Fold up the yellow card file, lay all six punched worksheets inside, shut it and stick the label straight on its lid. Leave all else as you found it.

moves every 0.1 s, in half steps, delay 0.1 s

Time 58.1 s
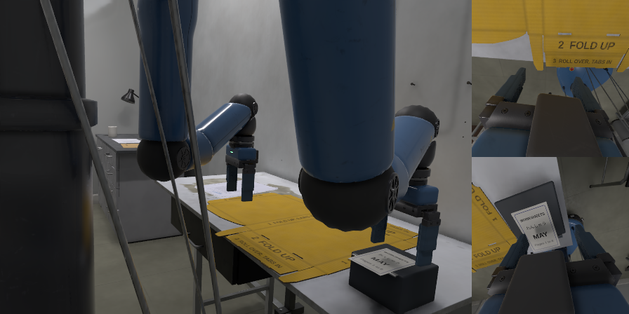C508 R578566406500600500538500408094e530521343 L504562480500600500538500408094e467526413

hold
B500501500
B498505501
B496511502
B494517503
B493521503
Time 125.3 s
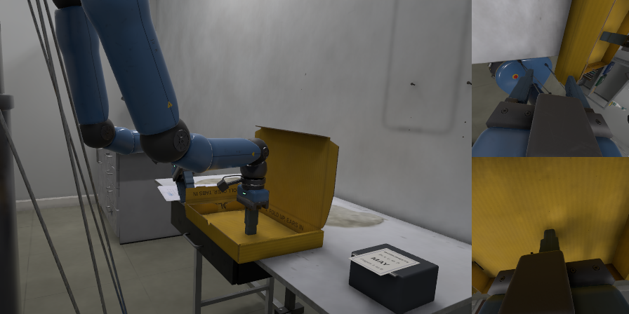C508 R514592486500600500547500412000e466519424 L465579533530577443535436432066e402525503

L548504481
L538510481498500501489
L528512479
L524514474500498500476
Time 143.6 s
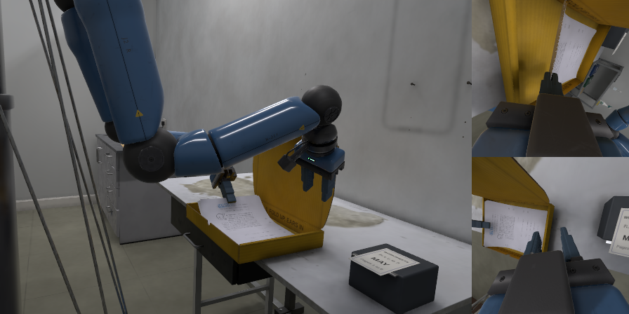C508 R548550446516584551571526435040e464524401 L499583519533570437533429438003e417521510

hold
L500500500
hold
L500498500500500500510
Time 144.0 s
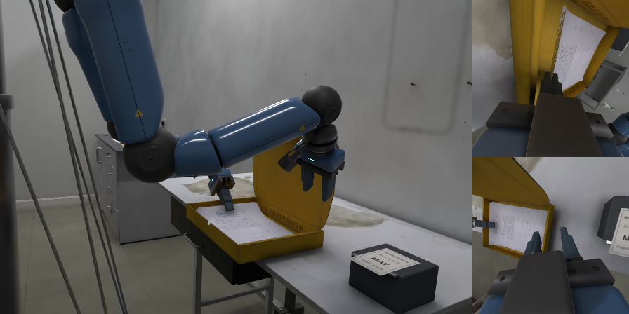C508 R548550446516584551571526435040e464524401 L498586520533571438533429437003e418521510

L500498500500500500507
hold
hold
L500500500500500500504
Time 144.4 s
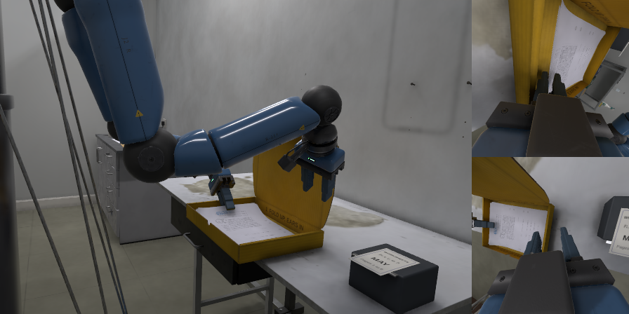C508 R548550447516584551571526435040e464524401 L498586520533571437533429437013e418521510

hold
hold
hold
L498500501503500501500
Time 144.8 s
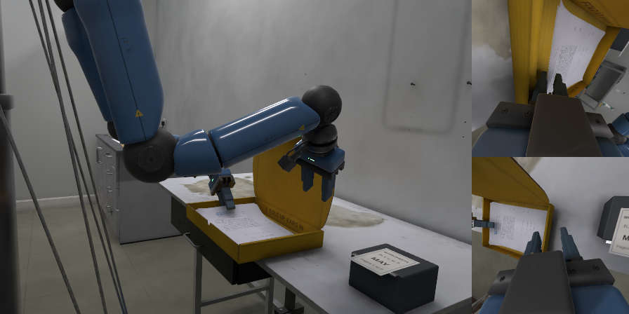C508 R548550446516584551571526435040e464524401 L498586520533571438533429437016e418521510

L496488511514500507500
L492472521523500514500
L488446527517500510500
R500496500500498500500 L483426531509500505500
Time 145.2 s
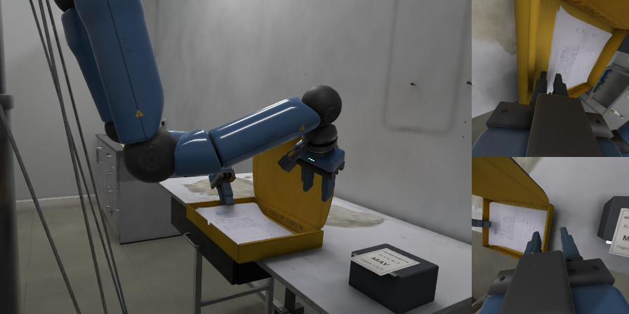C508 R548550447516584551571526435040e464524401 L496579524528580447537440429017e416522508

R504490505503490497500 L477420543
R510486509504484494500 L472424551
R511482510504480494500 L479438546500504496500
R513480510504480494500 L490452537503510492503
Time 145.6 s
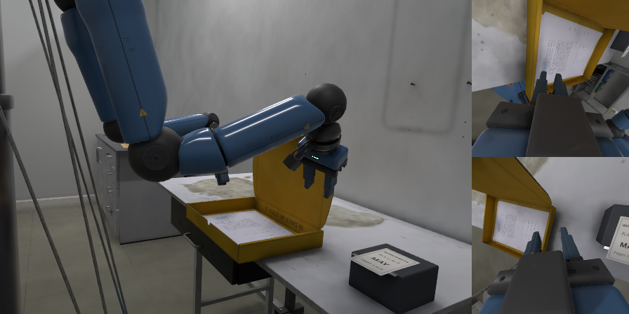C508 R550547448513583555579525444040e468523401 L491563534528581448536441428017e415521511

R513482510504480494500 L502456530507518486500
R511482510504480494500 L512456527509526481505
R510482509504480494500 L517460523510528478500
R510482509504478494500 L522464521510526478500
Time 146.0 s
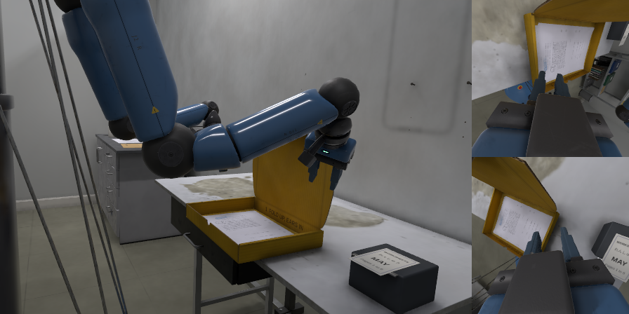C508 R553543450508580559588523458040e473521402 L493554540530580449515443419022e418519516

R511482510504478494500 L522468516510526478500
R511482510506480493500 L521468517510528478505
R510482509504480494500 L521470517510526478500
R510482509504480494500 L521470517510526478500
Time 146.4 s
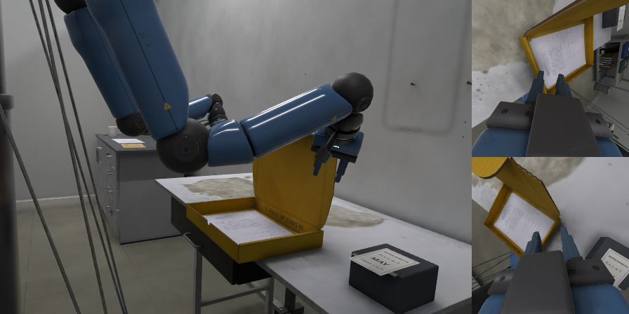C508 R555539452501578562594520473040e479519403 L498547544533579448489449415027e422517520

R511480510504480494500 L520470515510526478500
R510482509504480494500 L520468515510526478504
R512482508504480494500 L522468516511526475500
R510482509505480496500 L521470517511526475503
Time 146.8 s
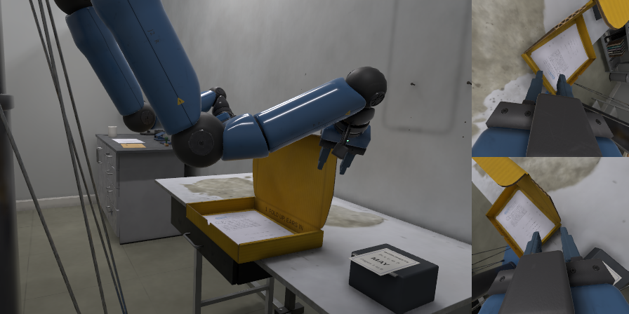C508 R558535454495576564598515489040e486516404 L503540547536577447463460416031e426514524

R510482509506480493500 L521470517510526478500
R510482509506480493500 L520468515510526478500
R510482509504480494500 L520468515510526478500
R510480509504480494500 L520468515510526478504
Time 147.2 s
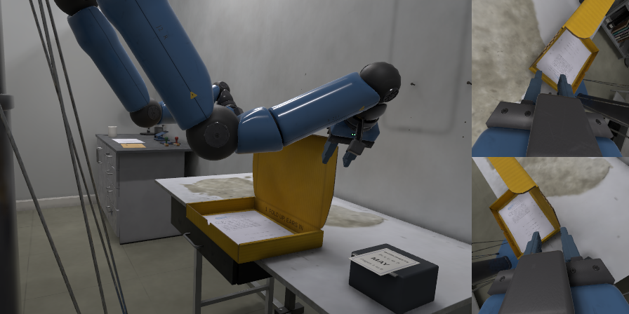C508 R560531456488574566599511505040e492513405 L507533551538575446441475423034e430510528

R510482509504478494500 L520468515510526478500
R510482509504478494500 L520470515510526478503
R510482509504480494500 L520470515510526478500
R510482507504480494500 L519470513511524480500
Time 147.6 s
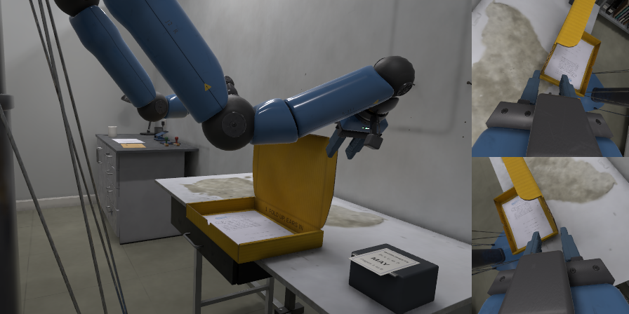C508 R562527458481573566597506522040e498508406 L512527555540572444423492436041e434505533

R510482507504480494500 L510480509508516488500
R510482507504482494500 L503494503
R506490504503488497500
R501496502
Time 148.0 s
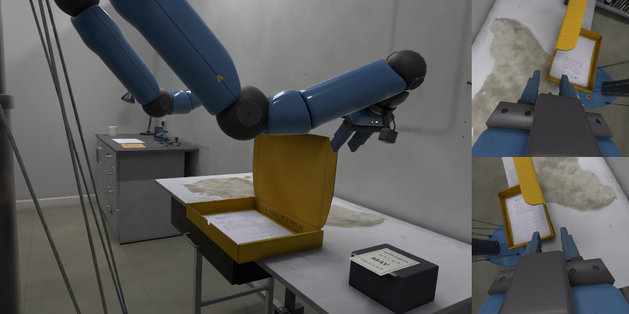C508 R564524460475572565594502534040e503504408 L514524556539572443419498442041e436503535

hold
hold
R494520516500498500492 L509518485500502500492
R487538536500496500484 L520538471500506500484
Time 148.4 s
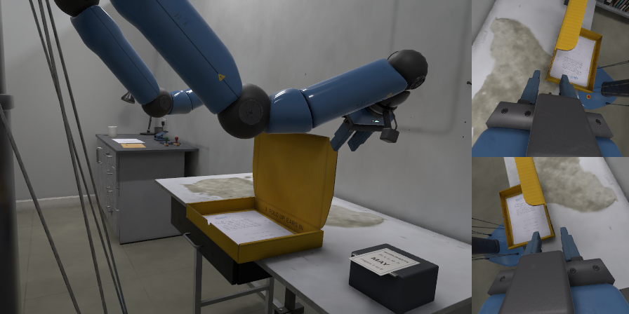C508 R564526461475572565594501535040e503504408 L514526555539572443418498442041e436503534

R484546542500494500500 L524546465499506498500
R486542539500494500500 L521542469499506498500
R491524524 L512524482
L504506494
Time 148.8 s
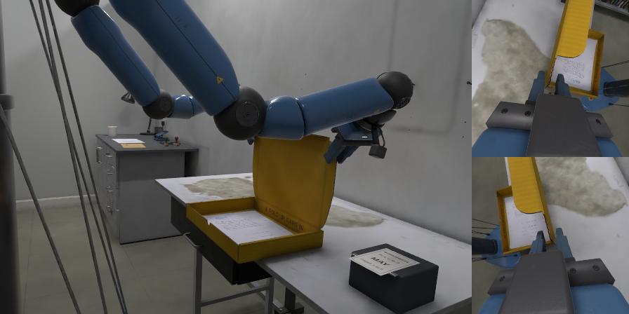C508 R561534469472572564592502539024e501505412 L519534548537572441416499446025e438504531

hold
R499500498500500500488 L500498500500500500488
R499500498 L500498500
hold
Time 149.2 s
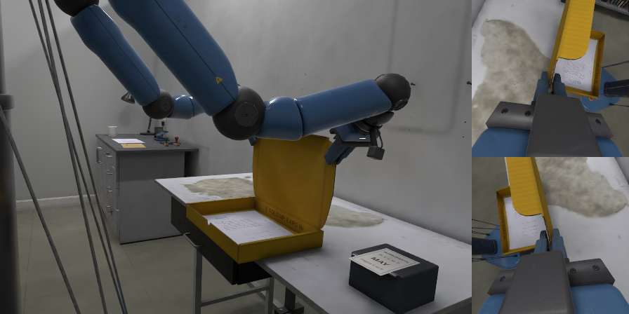C508 R561534469472572564592502539012e501505412 L519534548537572441416499446013e438504531

hold
R500500500500500500488 L498500501500500500488
hold
hold
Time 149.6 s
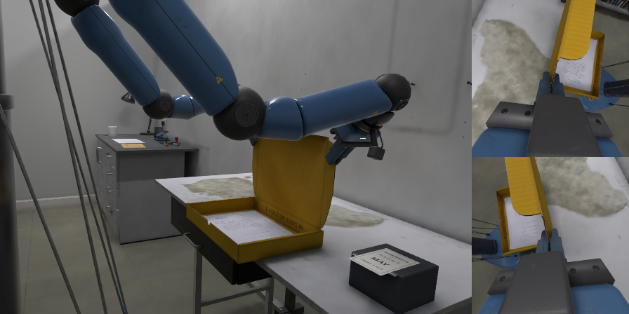C508 R561534469472572564592502539006e501505412 L519534548537572441416499446006e438504531

hold
R500498500499502498500 L501498502500496500500
R500500500499516498500 L500500500501484502500
R497500499499530498500 L498500496503472501500
